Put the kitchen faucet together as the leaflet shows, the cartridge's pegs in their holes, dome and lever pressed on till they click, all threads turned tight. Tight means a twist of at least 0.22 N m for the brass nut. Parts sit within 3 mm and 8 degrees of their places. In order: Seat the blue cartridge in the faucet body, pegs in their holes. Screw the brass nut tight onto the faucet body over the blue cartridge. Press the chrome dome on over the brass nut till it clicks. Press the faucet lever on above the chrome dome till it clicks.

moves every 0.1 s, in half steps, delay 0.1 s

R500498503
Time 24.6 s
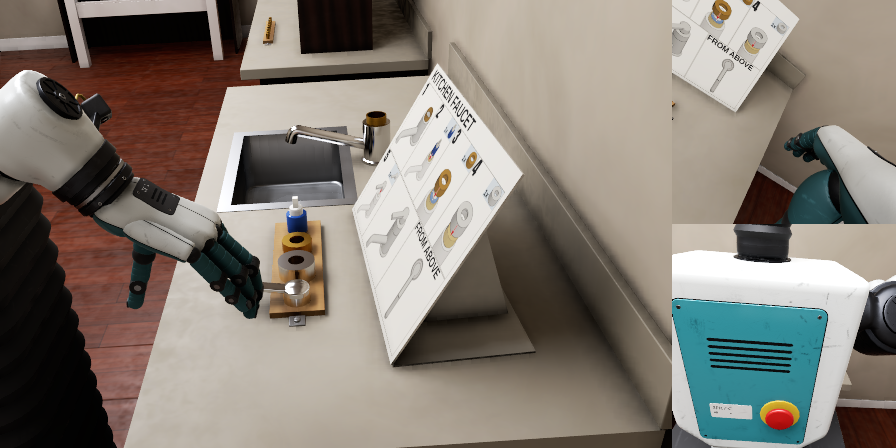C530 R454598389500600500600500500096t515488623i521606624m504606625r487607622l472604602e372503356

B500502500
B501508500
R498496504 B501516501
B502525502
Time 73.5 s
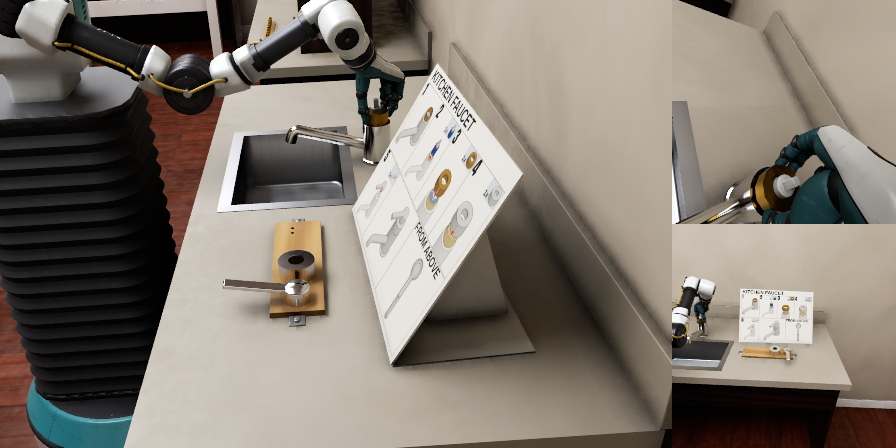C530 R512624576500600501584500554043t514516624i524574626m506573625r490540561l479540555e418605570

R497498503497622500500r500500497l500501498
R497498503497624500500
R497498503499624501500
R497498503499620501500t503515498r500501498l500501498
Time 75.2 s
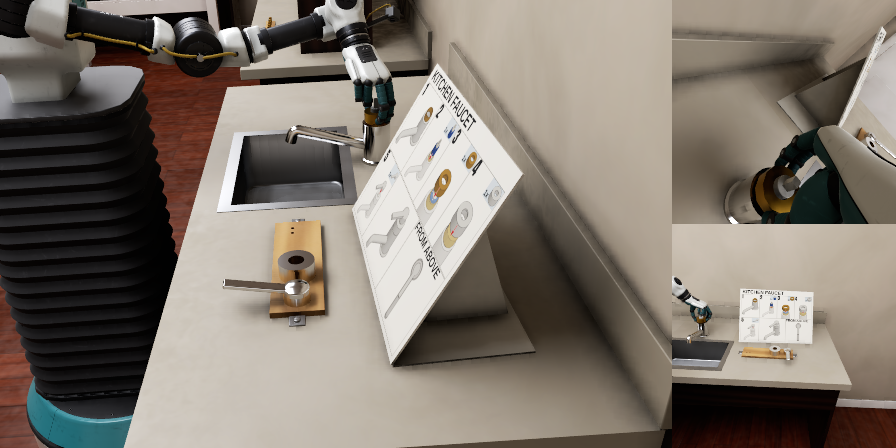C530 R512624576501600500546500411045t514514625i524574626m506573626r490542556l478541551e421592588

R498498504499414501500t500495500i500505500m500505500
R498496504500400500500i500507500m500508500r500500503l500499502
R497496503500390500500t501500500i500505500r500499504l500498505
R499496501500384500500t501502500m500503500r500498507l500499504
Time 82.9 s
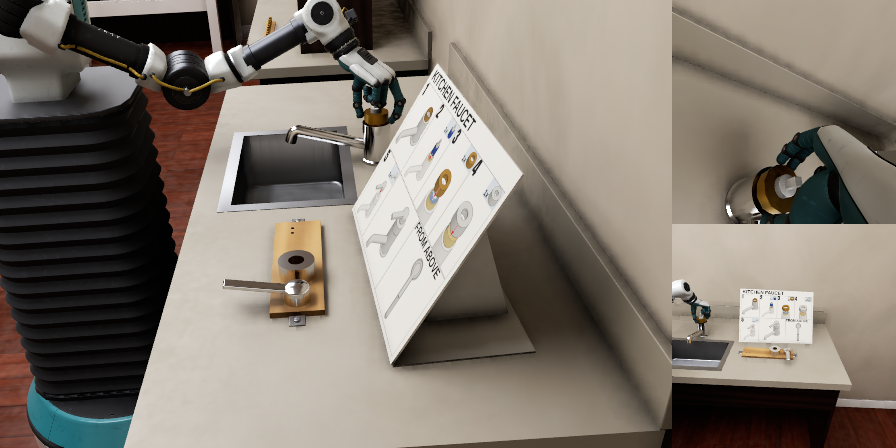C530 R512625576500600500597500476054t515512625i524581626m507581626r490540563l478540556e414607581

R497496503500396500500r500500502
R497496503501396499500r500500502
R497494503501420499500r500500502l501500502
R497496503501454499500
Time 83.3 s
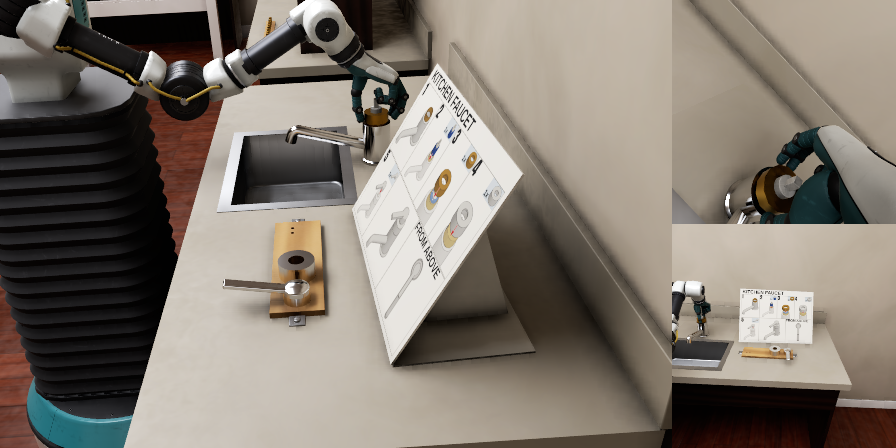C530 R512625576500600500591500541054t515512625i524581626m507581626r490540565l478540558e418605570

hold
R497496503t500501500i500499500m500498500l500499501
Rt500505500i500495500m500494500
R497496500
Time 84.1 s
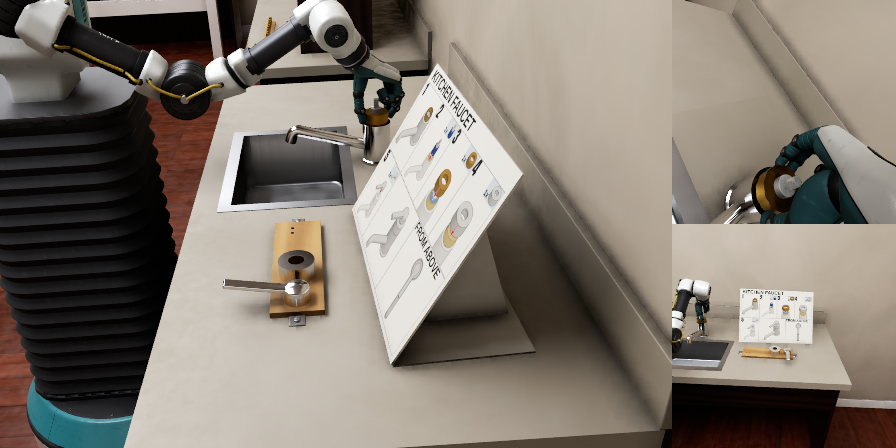C530 R512624577501600501585499552046t515513625i524574626m507574626r490540566l478539560e419605569

Rt501521496i499491498m499490496r500500497l501501498
Rt503533492i498486496m499484494
R499496501499522501500t503534491i498483496m500483494r500500497l501501497
R499496501499554501500t503534490i498481495m500481494r500500497
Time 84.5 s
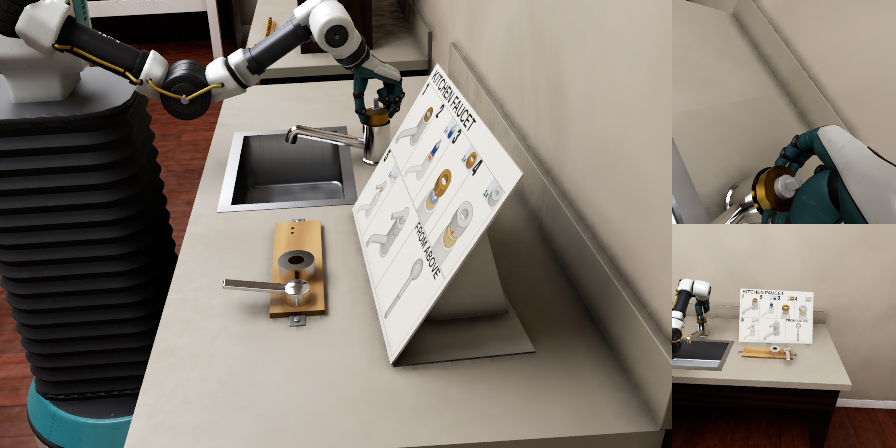C530 R512625576500600501586499552042t515516624i524573625m506573625r490540564l479540558e418605570

R499496501499582501500l501500498
R497496500500594500500m499482494r500500497l500500498
R497496500500598500500l500500498
R497496500500600500500t508535491i497483496r500501497l500500498
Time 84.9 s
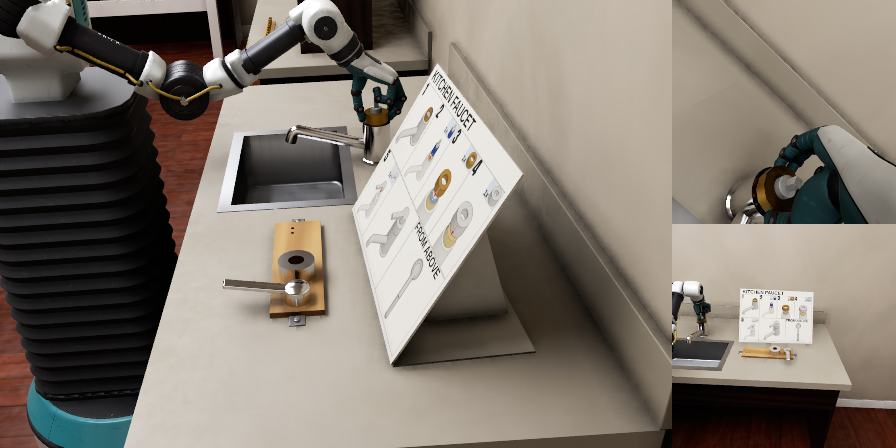C530 R512625576500600501600500503041t511516624i525572625m507573625r490540561l479540555e415607580

R497496500499598501500
R497496500499598501500t508535490r500501497l500501498
R497496500497576500500
R496496498497544500500
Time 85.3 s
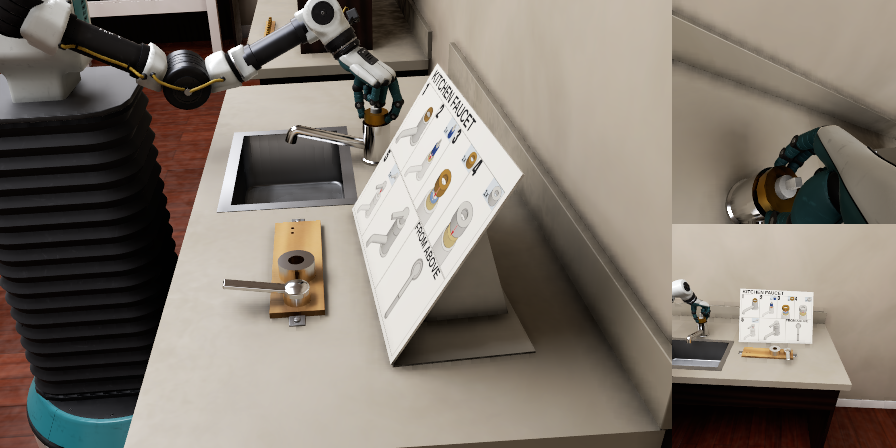C530 R512625576500600501583501444041t510516624i524572625m507573625r490541558l478541553e416602587

R496496498t513535490m499480493r500501499l500501499
hold
hold
R493496498500524500500m498480493r500501499l500500499
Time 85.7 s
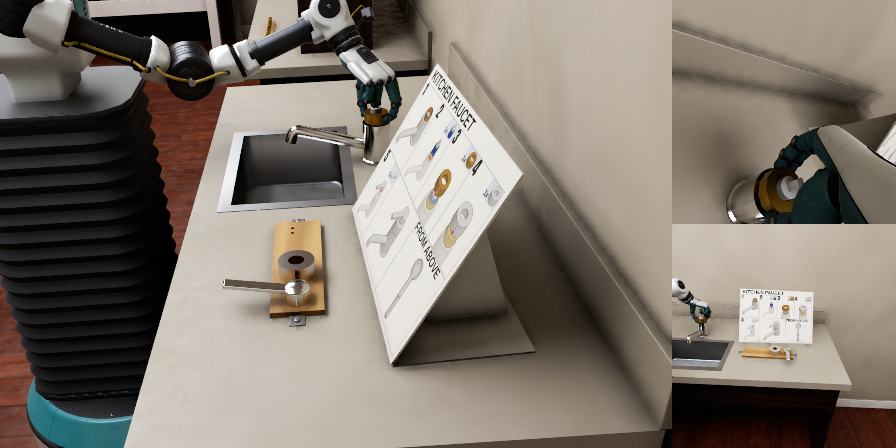C530 R512625577500600500576500435041t512516624i524571625m508574626r490542556l478542552e416601587

R493496498500542500500
R493496498500540500500
Rt511534490m497479492
hold
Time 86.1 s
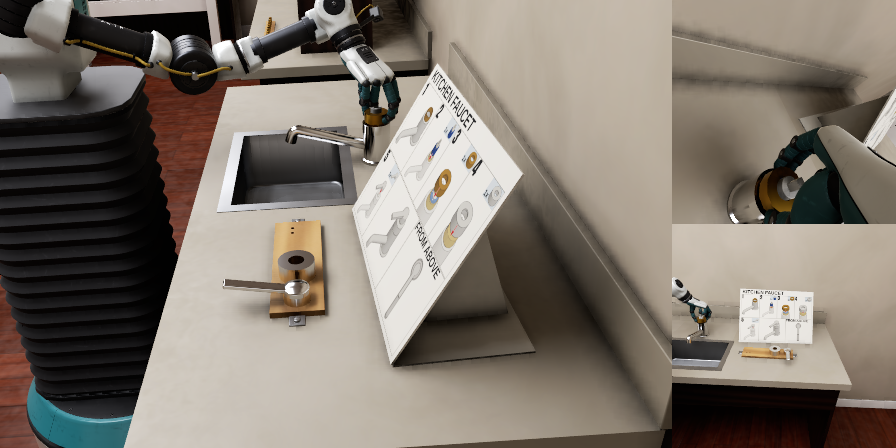C530 R512625577501600500563499423041t511517624i525571625m508575626r490543556l478542551e418598588

hold
hold
Rt506518497i498491498m500490497
R496496498t499500500i500499500m501500500
R496494498t499498500i500502500m500502500
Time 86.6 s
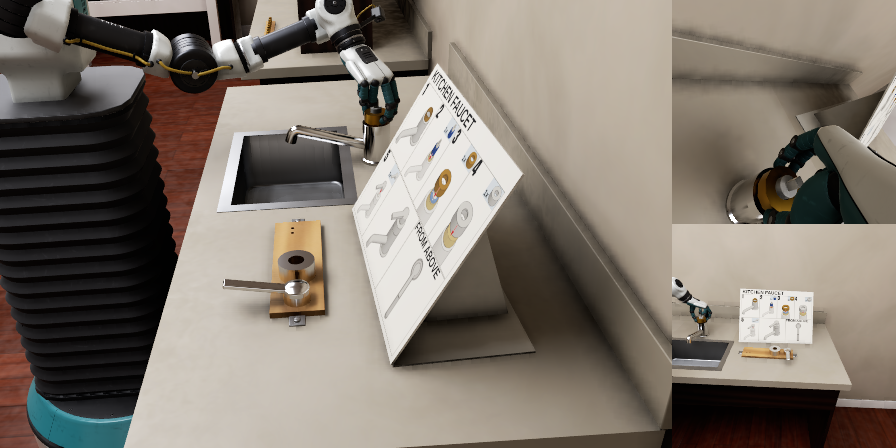C530 R512625576501600500563499422042t513516624i525572625m505574625r490543556l478542551e418598588

Rt500496500i500504500m500504500
R496496501501502501500t500493500i499510500m500510500r500499502l500499501
Rt501495500i498510500m500507500r500497503l501497503
Rt502498500i499506500r500498506l501498505
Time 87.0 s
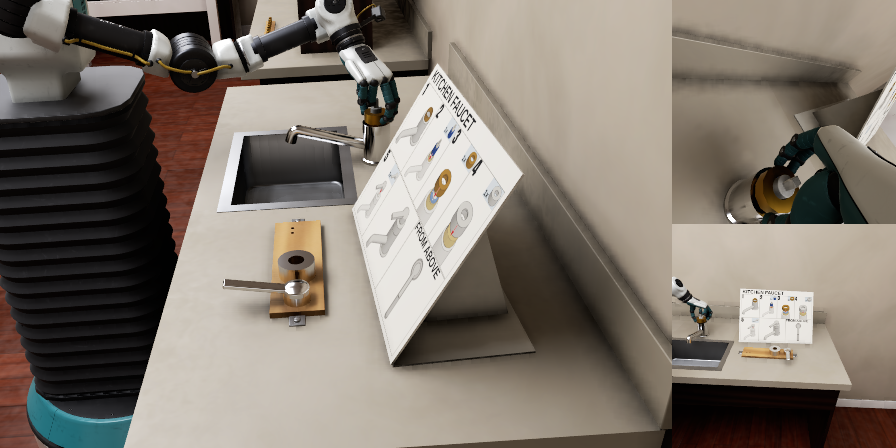C530 R511624576500600500561500421055t513510624i525579626m506581626r490542557l478541551e418597588

Rt502501500r500499504
Rt501502500i500499500m501500500r500500503
R499482501r500500502l500501503
R499458501r500500502
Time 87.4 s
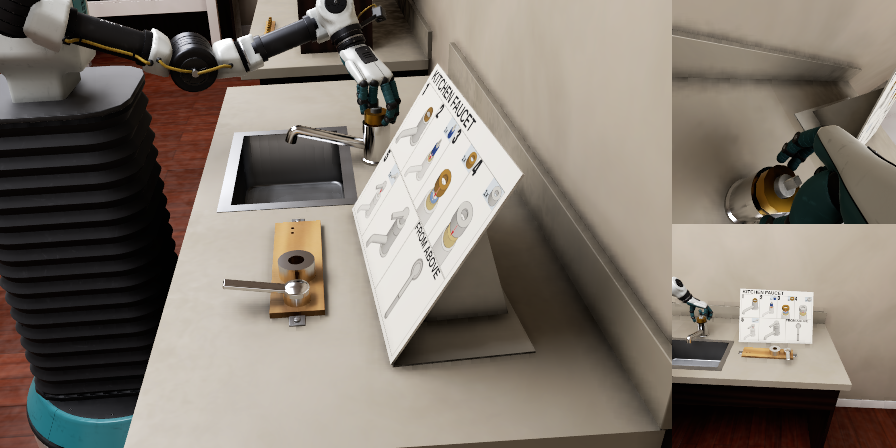C530 R511624576500600500561500421057t515510624i524583626m506583626r490540562l478539556e419597588

R495432491r500500502l500500502
R487418474500498500500r500500502l500500501
R476428444t500494500i500506500m500506500r500500502
R466456412500496500500r500500502l501500501
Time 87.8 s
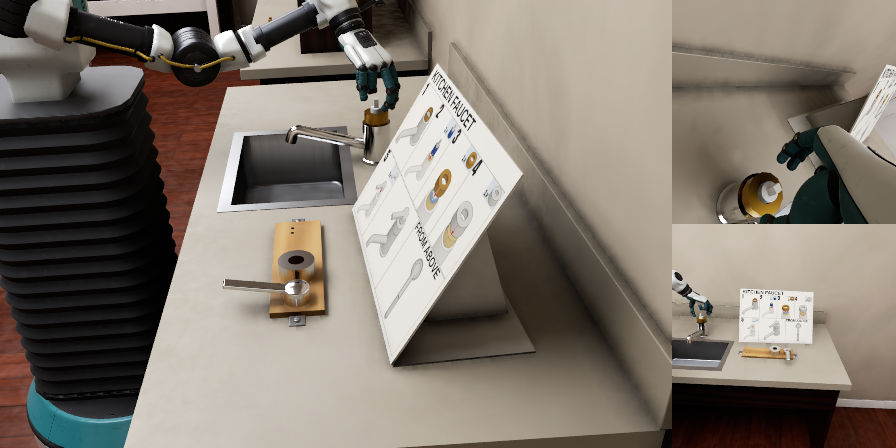C530 R510613573500600500562500421057t515511624i524583626m507583626r490540564l478540558e421594586

R459488389499494501500
R456500380499494501500
R455502382500494500500l500499501
R455506382500496500500
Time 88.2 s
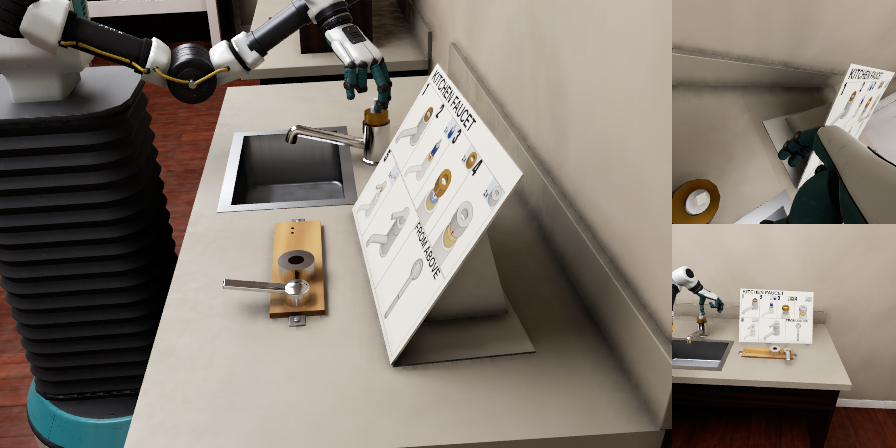C530 R503610552500600500564500423068t515505624i524588626m507588625r490540566l479540559e419604574

R455512385500496500500
R456516383499496501500
R456520383499494499500
R456524383499494499500
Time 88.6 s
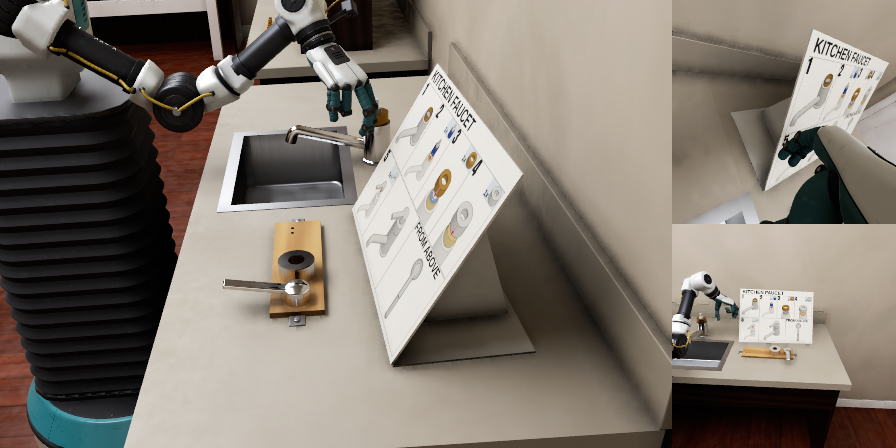C530 R495613530500600501567501425069t515505624i524588626m507588625r490540566l479539560e414611556

R456524386500494500500
R456522386500496500500
R456522386500496500500
R456524386500496500500
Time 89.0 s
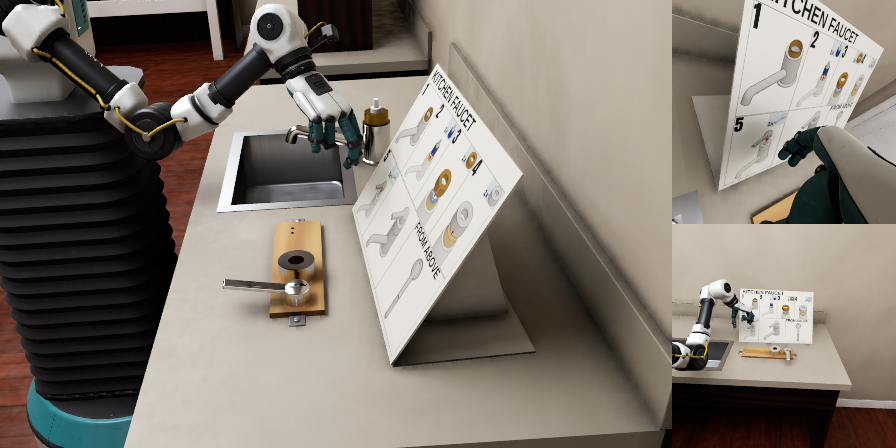C530 R488618508500600501569500428069t515505624i524588626m507588625r490540566l479539560e404616534

R457524385500494500500
R457524385
R457524387499496499500
R457526393499496499500
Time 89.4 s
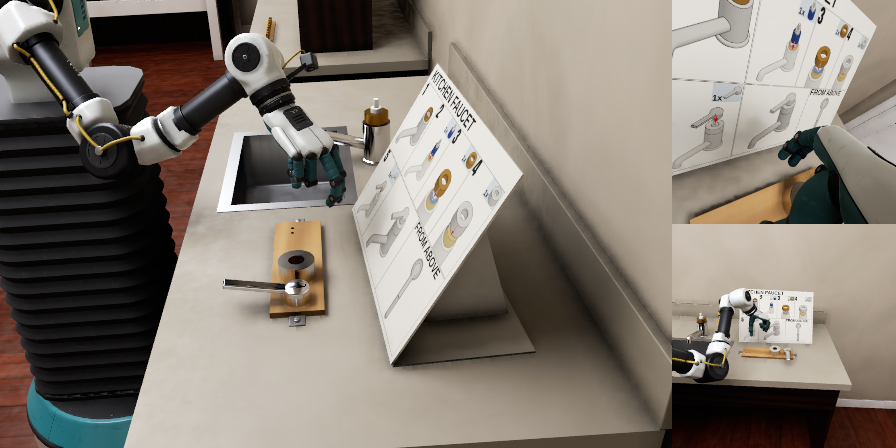C530 R480624485500600501572501430069t515505624i524588626m507588625r490540566l479539560e390613513

R466528412500496500500
R476530438
R487524468500498500500
R493512490
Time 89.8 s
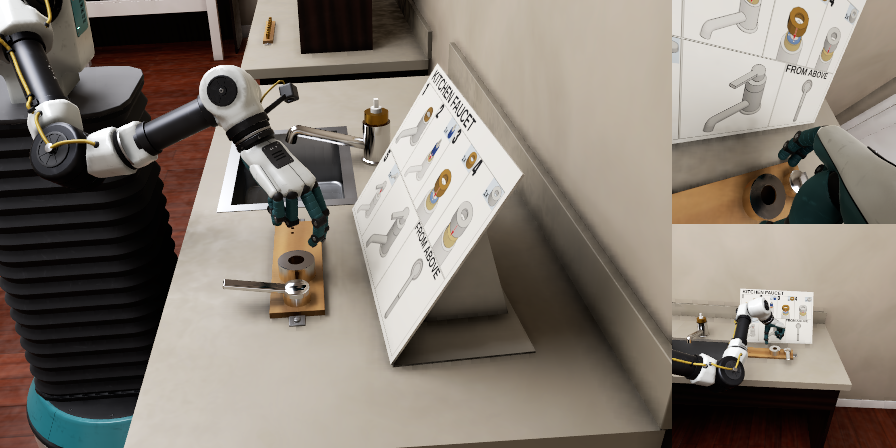C530 R474630470500600501573501432069t515505624i524588626m507588625r490540566l479539560e381608503

R497502500
hold
hold
R497514500
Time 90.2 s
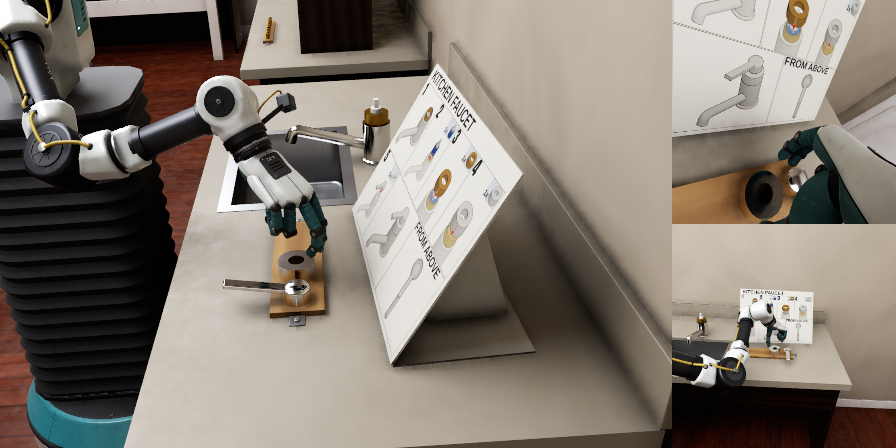C530 R474631469500600501574501432069t515505624i524588626m507588625r490540566l479539560e381608502

R497530500499502499500
R496542501
R497540503
R497536500
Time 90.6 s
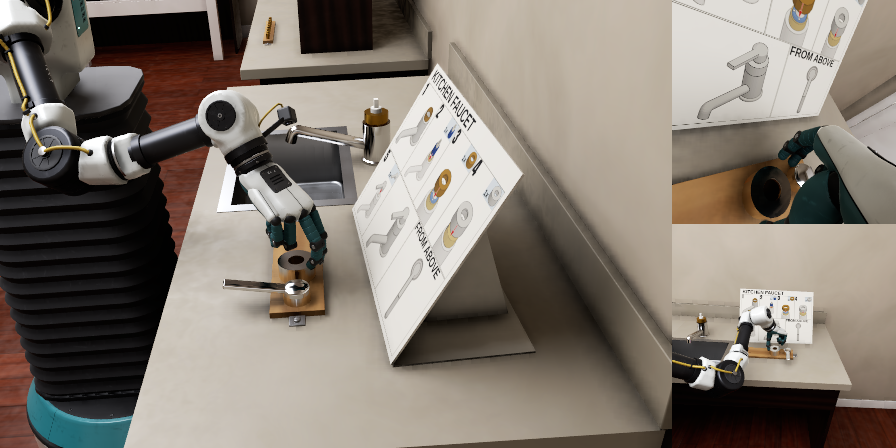C530 R474638468500600500573500432069t515505624i524588626m507588625r490540566l479539560e379611504

R497530500
R499516501
hold
hold
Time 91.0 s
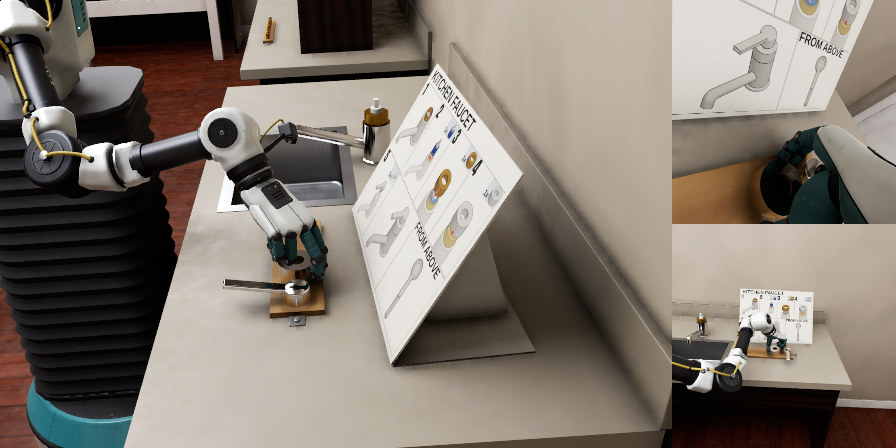C530 R474643468500600500573500432069t515505624i524588626m507588625r490540566l479539560e379613505

Rt500505500i500496500m500495500
hold
Rt500505500m500495500
Rt500505500i500496500m500495500
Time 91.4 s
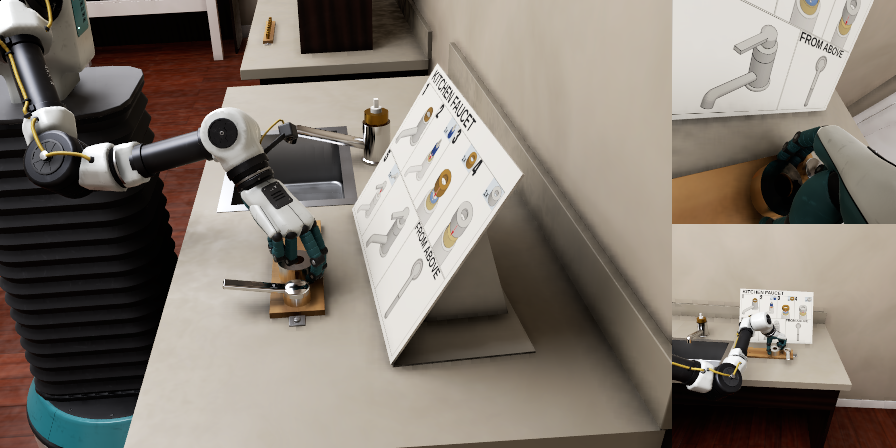C530 R474643468500600500573500432060t515509624i524585626m507584626r490540566l479539560e379613505

Ri500496500m500495500
Rt500504500i500496500m500495500
Rt500504500i500495500m500498500
Rt500499500i500495500m500500499
Rt500501500i500499500m500499500
Rt501516498i499494499m500492498r500500499l500501498
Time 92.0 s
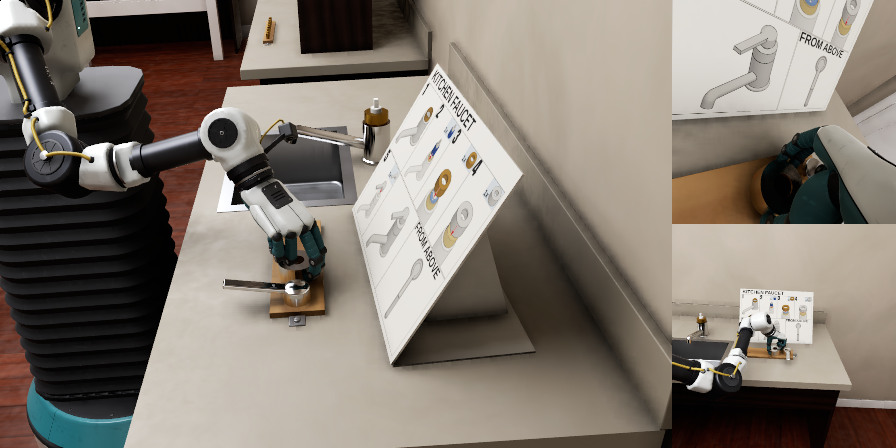C530 R474643468500600500573500432054t515511624i524579626m507580625r490540566l479539560e379613505

Rt502532493i498487497m499485496r500500497l501500497
Rt504541488i498480496m499480494l501500497
Rt503539489r500500497l501501497
R497492503t503540488i498478496m500479494r500500497l501500497
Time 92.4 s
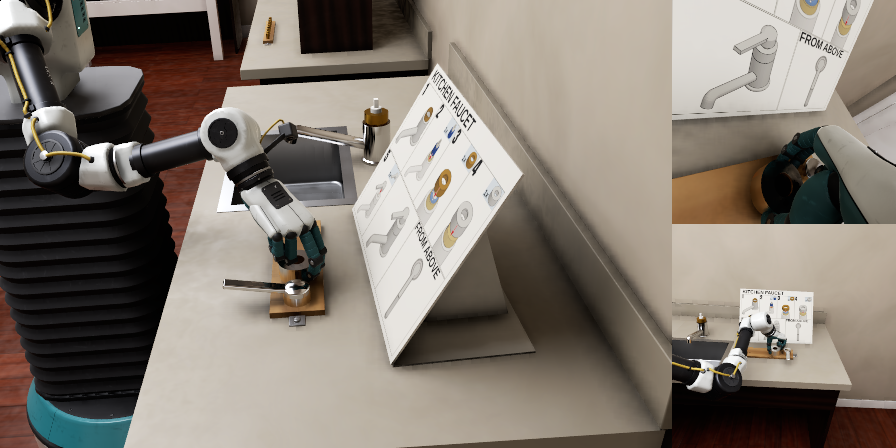C530 R474643468500600500573500432049t515515624i524579625m506578625r490540563l479539557e379613505

R497484503r500500497l500500498
R499472501r500500497l500500498
R499462501
R499446501r500501497l500501498
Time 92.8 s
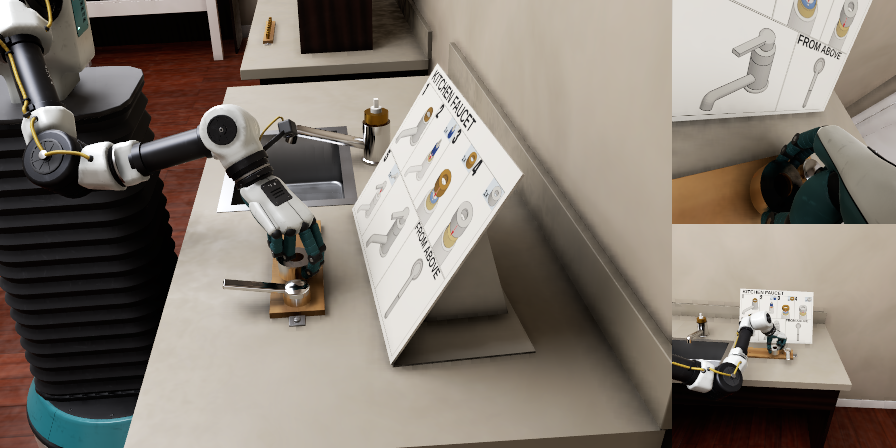C530 R474640468500600500573500432049t515514624i524578625m506578625r491540560l479540554e379611504

R497438503
R499440501
R498454504r499501499l500501499
R499472501
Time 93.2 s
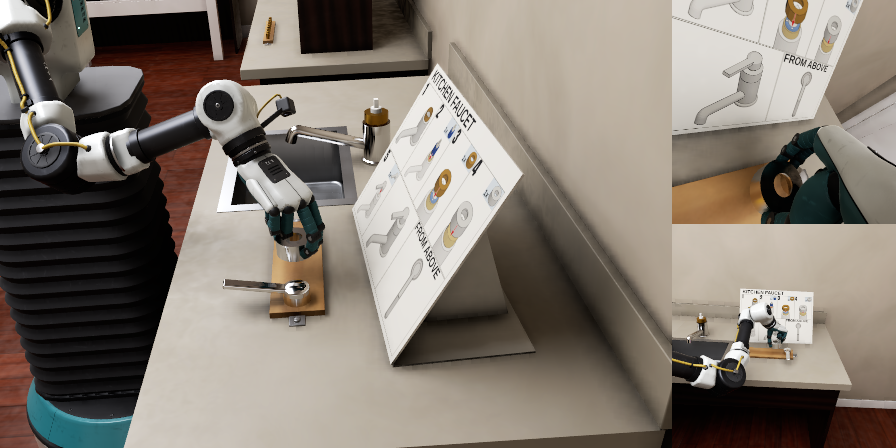C530 R474630468501600500573500432049t515514624i524578625m506578625r491541557l479540552e380608502

hold
Rr500501499l500501499
hold
hold
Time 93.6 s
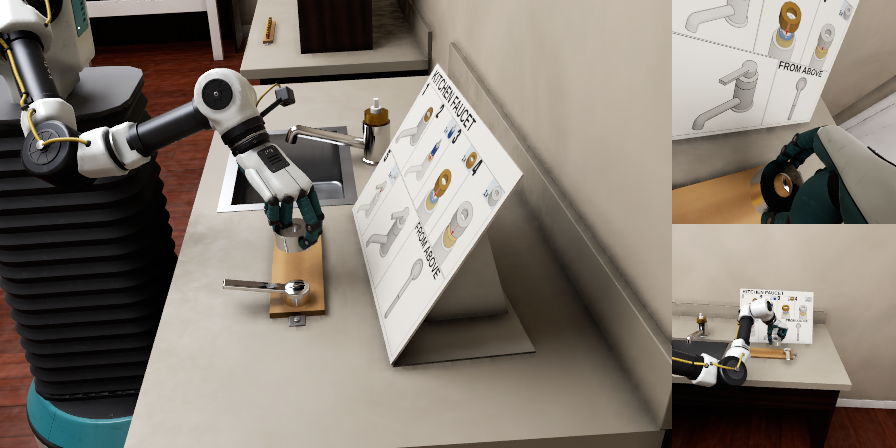C530 R474628468500600500573500432049t515514624i524578625m506578625r490542556l478542551e381607501

R505484520
R512474543
R525468575
R531472599
R537474615
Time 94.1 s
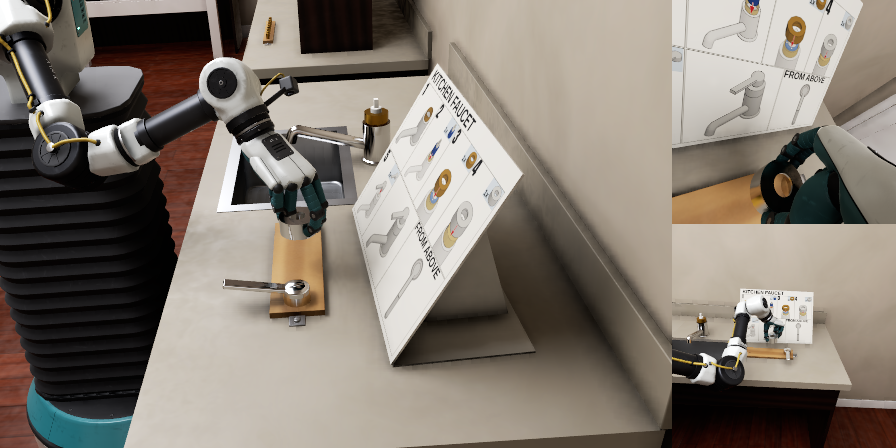C530 R477624477501600500573500432049t515514624i524578625m506578625r490542556l478542551e388611510

R538474619
R540474618
R539474621
R538474617
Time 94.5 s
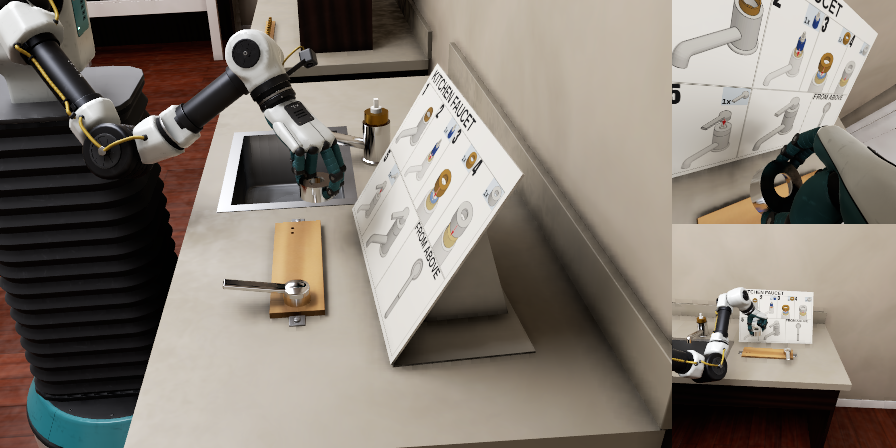C530 R484620499501600500573500432049t515514624i524578625m506578625r490542556l478542551e401616530

R538474619
R538474619
R538474619
R538474617
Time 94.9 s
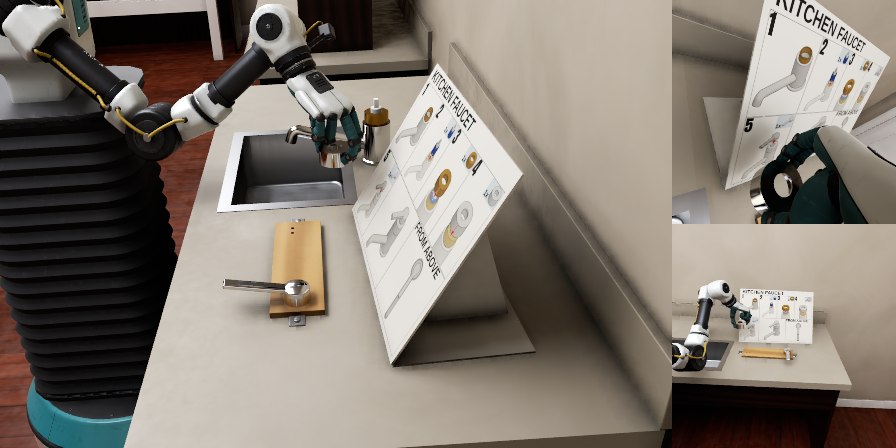C530 R492616521500600500573500432049t515514624i524578625m506578625r490542556l478542551e411614552

R540474618500498500500
R539474621
R539476621
R539480621
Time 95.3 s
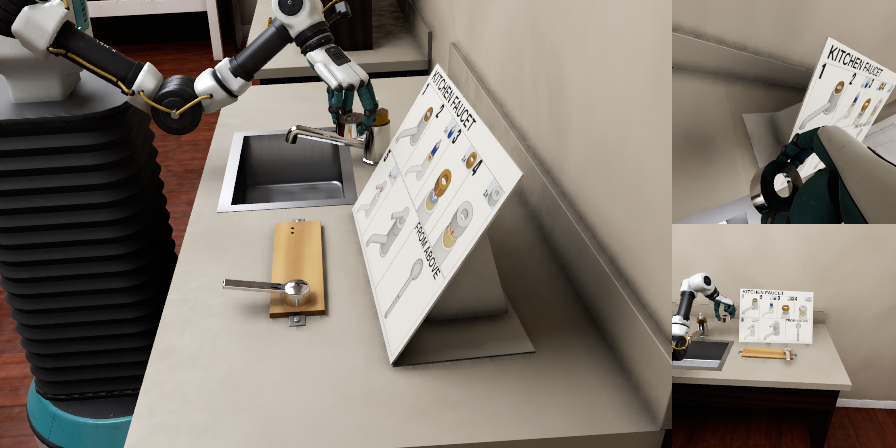C530 R500612543500600500574500432049t515514624i524578625m506578625r490542556l478542551e417607571

R538484619
R537488615
R534490609
R527494586
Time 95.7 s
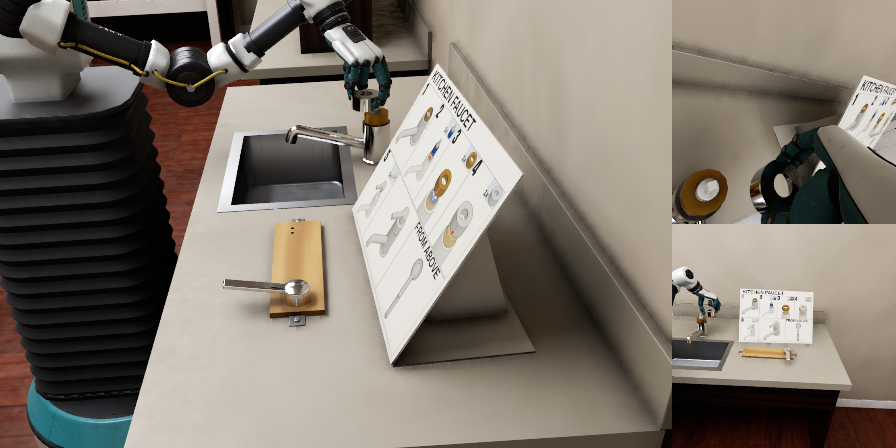C530 R507609565500600500573500432049t515514624i524578625m506578625r490542556l478542551e419598584

R520496563
R508496533
hold
R497496503
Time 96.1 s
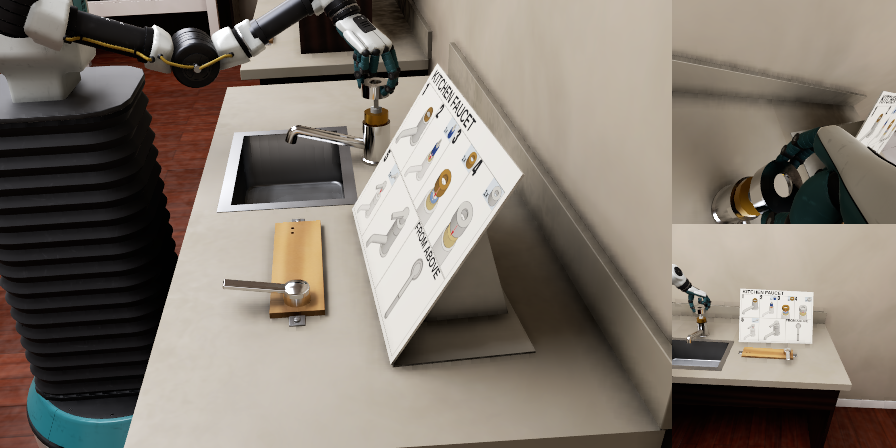C530 R511609576500600500573500432049t515514624i524578625m506578625r490542556l478542551e420594588

hold
hold
R499516501500502500500
R499534501
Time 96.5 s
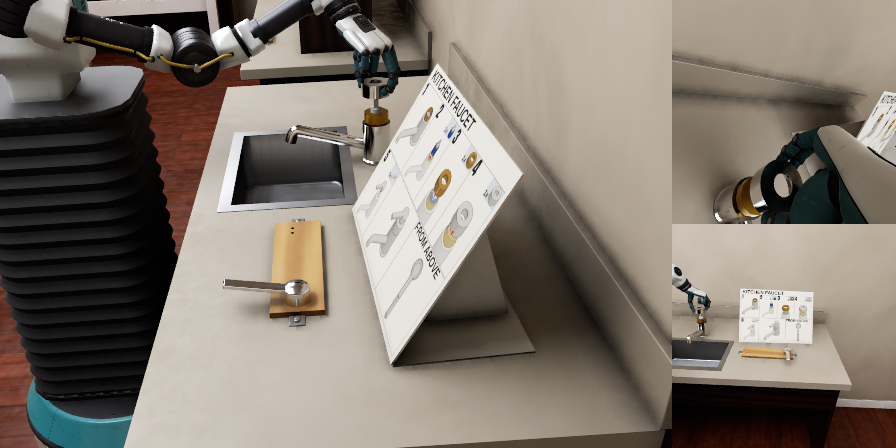C530 R511610576500600500573500432049t515514624i524578625m506578625r490542556l478542551e420595588

R499548501
R499542501
R499536501
R499530501
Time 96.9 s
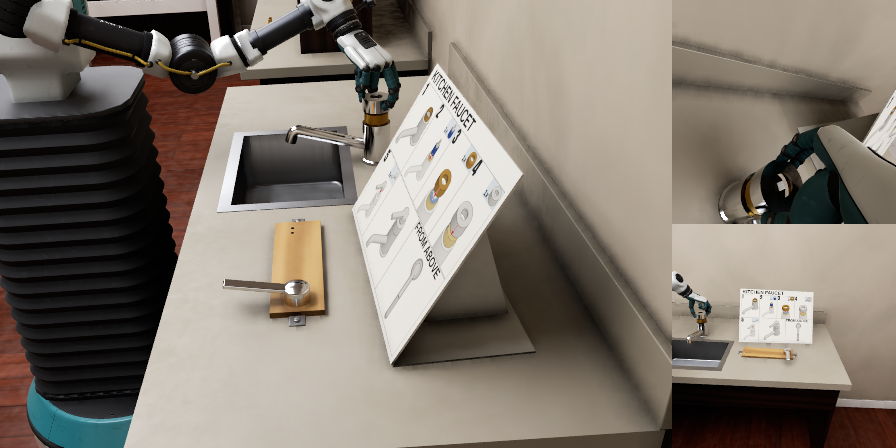C530 R511619576500600500573500432049t515514624i524578625m506578625r490542556l478542551e418598588

R497528503
R497526503
R497518503
hold
